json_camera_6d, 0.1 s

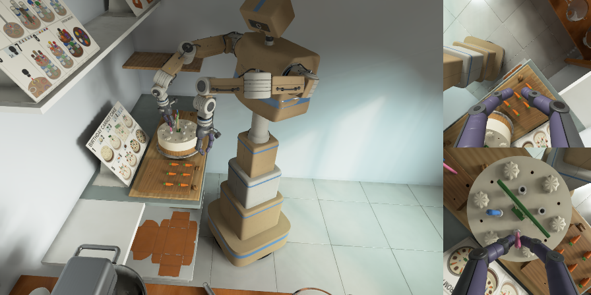R -289 -130 1557, 10 70 71, 67 48 -57, 4, tips 0 -10 146, 0 11 146. L -73 15 1220, -2 78 62, -66 45 -60, 12, tips 0 15 146, 0 -14 147. Base. Camera 1893, 3 -78 -62
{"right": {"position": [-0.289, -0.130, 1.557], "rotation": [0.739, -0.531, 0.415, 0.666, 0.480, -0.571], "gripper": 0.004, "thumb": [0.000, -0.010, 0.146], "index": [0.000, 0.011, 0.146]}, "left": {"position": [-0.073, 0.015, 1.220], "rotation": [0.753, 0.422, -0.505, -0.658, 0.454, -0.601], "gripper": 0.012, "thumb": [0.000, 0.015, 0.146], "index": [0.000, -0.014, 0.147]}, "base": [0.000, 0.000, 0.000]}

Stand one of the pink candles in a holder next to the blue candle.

{"right": {"position": [-0.290, -0.125, 1.561], "rotation": [0.739, -0.531, 0.415, 0.666, 0.480, -0.571], "gripper": 0.000, "thumb": [0.000, -0.003, 0.144], "index": [0.000, 0.000, 0.142]}, "left": {"position": [-0.073, 0.015, 1.220], "rotation": [0.753, 0.421, -0.505, -0.658, 0.454, -0.601], "gripper": 0.012, "thumb": [0.000, 0.015, 0.146], "index": [0.000, -0.014, 0.147]}, "base": [0.000, 0.000, 0.000]}
